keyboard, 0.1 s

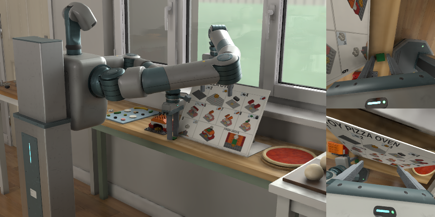R 236 450 1930, 0 100 0, 81 0 -59, 128. L 44 675 1979, 0 100 0, -51 0 -86, 46. Base. Camera 692, 0 26 96, 100 0 0

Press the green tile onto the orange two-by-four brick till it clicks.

-
